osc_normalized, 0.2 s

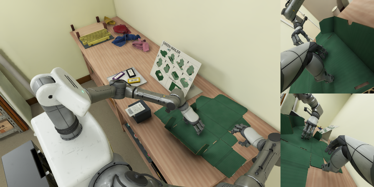R 741 -210 59, 15 48 -86, 24 83 51, 45, tips 14 20 134, 25 81 135, 6 81 135, -11 82 131. L 642 16 18, 18 -1 -98, -2 100 -1, 77, tips 11 -6 134, 26 -105 134, 7 -94 135, -11 -97 131. Base. Camera 47 -455 1016, 37 64 -68, 79 -60 -13

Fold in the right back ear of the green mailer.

[-0.002, 0.013, -0.080, 0.000, 0.000, 0.000, 0.13, 0.000, 0.000, 0.000, 0.000, 0.000, 0.000, 0.000, 0.000, 0.000, 0.000, 0.000, 0.000, 0.000, 0.000, 0.000, 0.000, 0.000, 0.000, -0.22, -0.001, 0.016, -0.001, 0.000, 0.000, 0.000, 0.000, -0.006, -0.002, 0.000, 0.000, 0.000, 0.000, 0.000, 0.000]
